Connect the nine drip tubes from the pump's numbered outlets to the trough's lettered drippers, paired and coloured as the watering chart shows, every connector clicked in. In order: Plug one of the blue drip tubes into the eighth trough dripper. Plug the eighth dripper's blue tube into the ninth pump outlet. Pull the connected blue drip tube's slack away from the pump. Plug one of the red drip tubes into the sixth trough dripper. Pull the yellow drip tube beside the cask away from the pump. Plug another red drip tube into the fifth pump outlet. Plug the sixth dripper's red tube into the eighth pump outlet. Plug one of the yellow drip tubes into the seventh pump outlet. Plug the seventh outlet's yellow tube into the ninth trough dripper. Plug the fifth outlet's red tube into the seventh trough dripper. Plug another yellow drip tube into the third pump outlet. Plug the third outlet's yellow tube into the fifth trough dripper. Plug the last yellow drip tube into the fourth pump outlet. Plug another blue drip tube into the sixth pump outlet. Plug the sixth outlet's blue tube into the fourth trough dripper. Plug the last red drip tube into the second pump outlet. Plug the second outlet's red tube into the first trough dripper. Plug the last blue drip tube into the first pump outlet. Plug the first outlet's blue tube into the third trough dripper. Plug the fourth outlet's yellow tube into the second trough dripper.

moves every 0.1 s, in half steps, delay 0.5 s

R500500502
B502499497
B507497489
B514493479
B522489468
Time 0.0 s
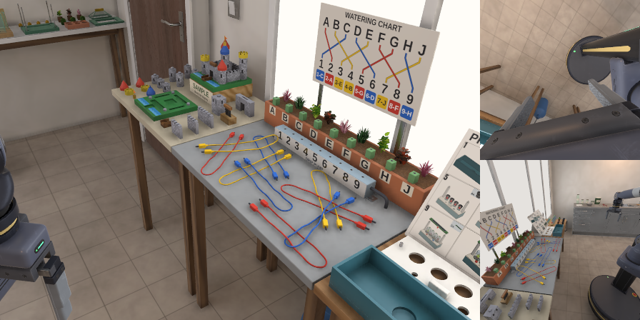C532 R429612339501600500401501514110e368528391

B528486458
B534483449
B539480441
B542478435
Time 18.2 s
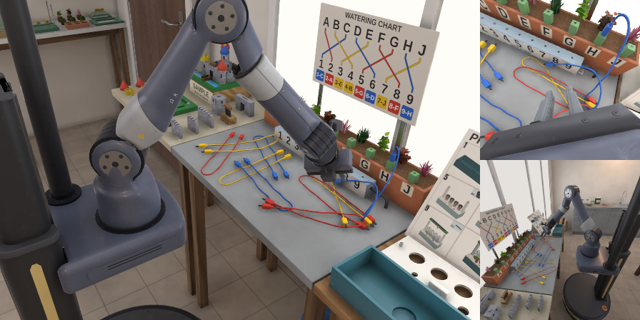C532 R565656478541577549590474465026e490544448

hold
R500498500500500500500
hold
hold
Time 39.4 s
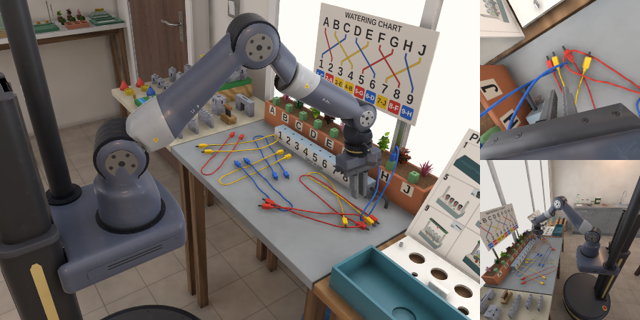C532 R581668475515598487410508456014e505561464

hold
hold
hold
R496500500
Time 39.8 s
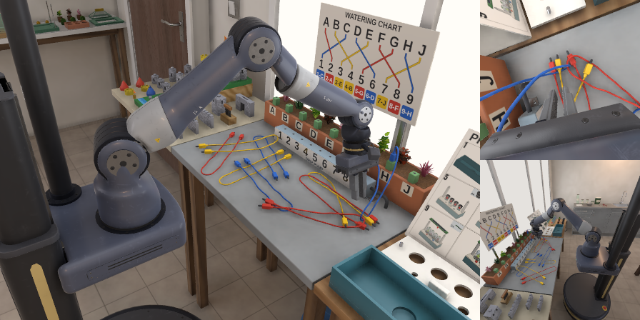C532 R581668475515596477415500448014e506564468

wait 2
R507502493502500500500
R513508487506500503500
R520522482508502505500
R524532480508502505500
R515534487506502503500
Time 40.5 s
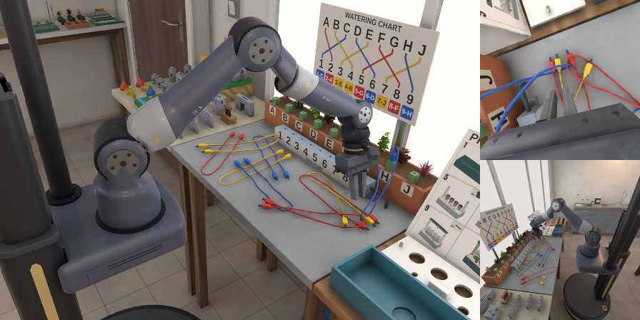C532 R581669475515596476415500448014e506564468

R507530493
R500520498
R498512498
R498506500502500500500
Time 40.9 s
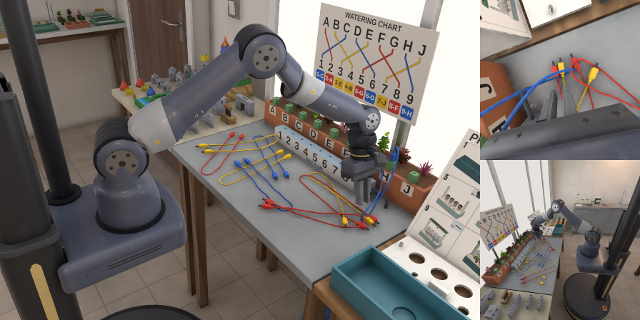C532 R585672472512597480414500448014e509567466

hold
hold
R498504500500500500486
hold
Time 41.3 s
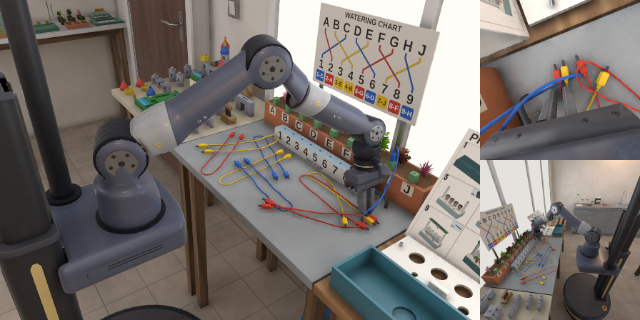C532 R587678471511598482414500449014e513572465

hold
hold
R500504500
hold
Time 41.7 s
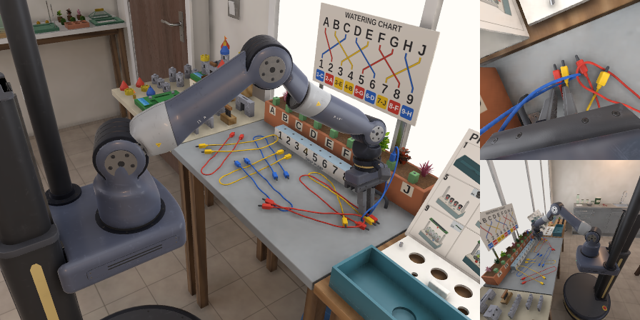C532 R587678471511598482414500449014e513572465

hold
R506502505507498487500
R509500509515496475500
R506500517517498472500
R502500522517500474500
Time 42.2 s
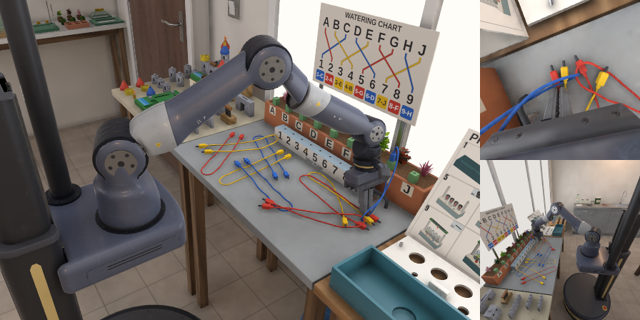C532 R586678471510598482414500449003e513572465

R491500527512500481500
R483500530507500491500
R475498534
R469492533500504500500
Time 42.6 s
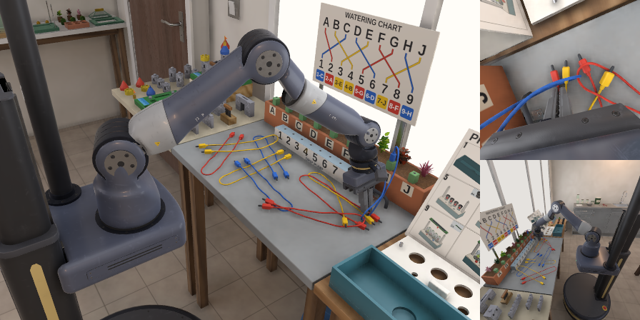C532 R588677472522597489416513448003e511569464

R462480522495508506500
R455468510493514513500
R449462489492522521500
R441462472489530525500
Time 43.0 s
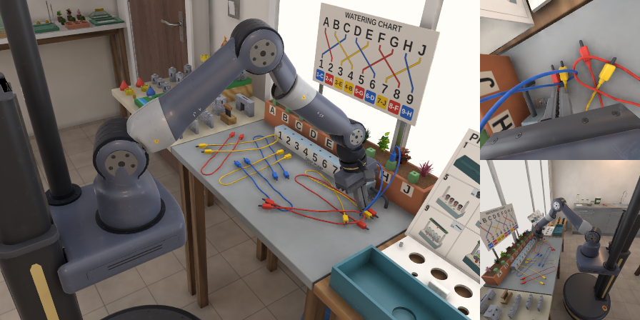C532 R586677478533594495418526450003e507564464

R434472455492536523500
R429482445494542520500
R430494439497546512500
R428504436499546508500
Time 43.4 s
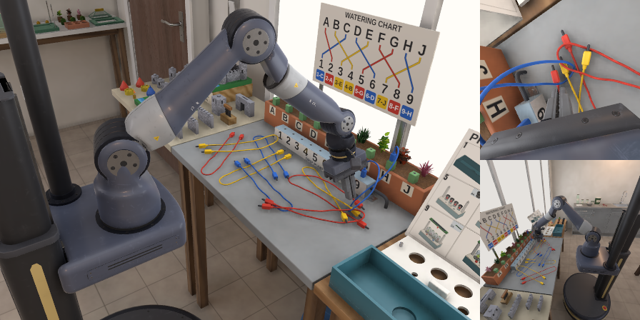C532 R578673482528596491414521454003e503560468

R432516439500542504500
R441524446500538502500
R454532457500530502500
R467532469500520502500
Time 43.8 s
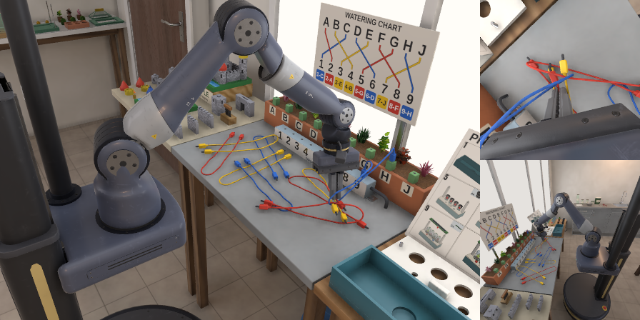C532 R563667471507598480402503482003e499555465

R480528482498510500500
R487524489500504500523
R494514495500500500500
R498502498
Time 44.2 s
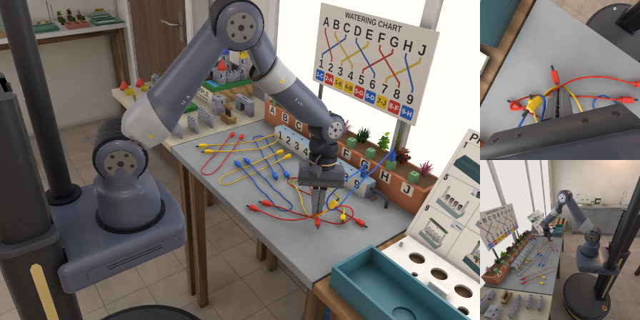C532 R550672459498598480401500513003e497551460

hold
hold
hold
hold
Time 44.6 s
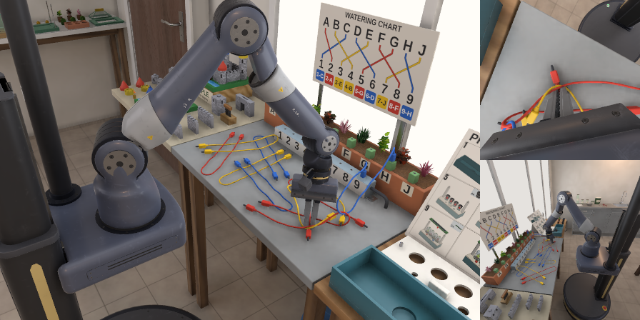C532 R546678455496598480402500520009e499552458

hold
hold
hold
hold
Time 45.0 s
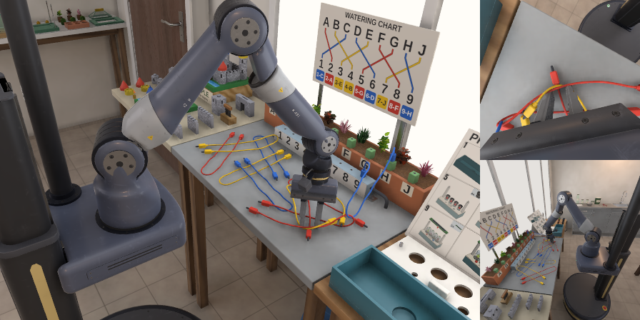C532 R546678455496598480402500520026e499552458

R502492502
R503480508
R507464515498498500500
R510454519494494501500
R518444524492490501500
R520442524492488501500
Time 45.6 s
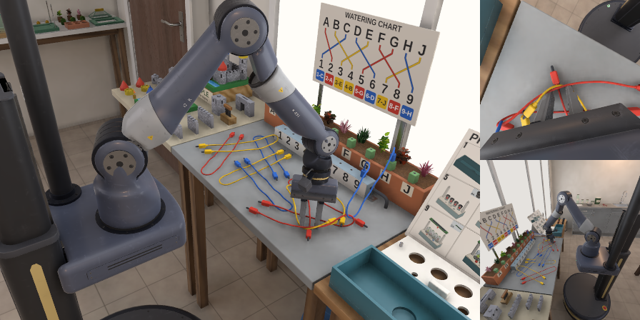C532 R546678455496598480402500520026e499552458

R516448520492490501500
R513460513492492501500
R507474507494492501500
R502486500
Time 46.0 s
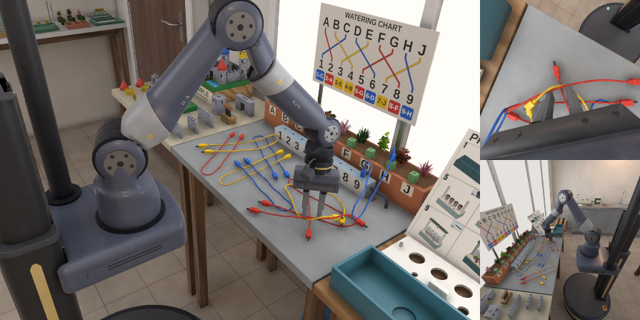C532 R548671458496597477402500517026e496550459

R500492498498498500500
hold
R498498500
hold
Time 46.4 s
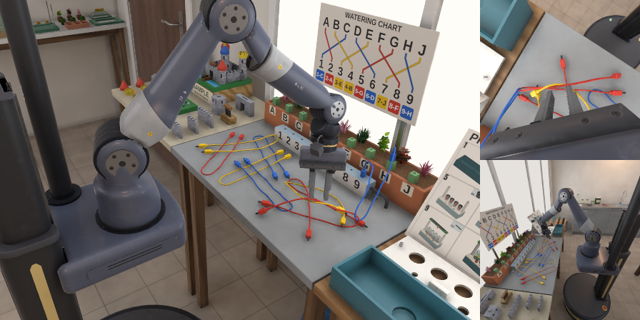C532 R551660463498596471400500510026e492547462

R498498500502502500495
R498488500508508503500
R498474498517516508500
R496454498527524513500
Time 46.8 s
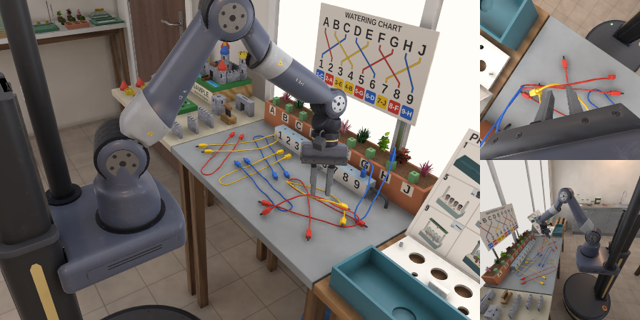C532 R552658463498595469400500507026e492547463

R488440499535530516500
R464448498539532516500
R440466496539534516500
R426502495537532516500
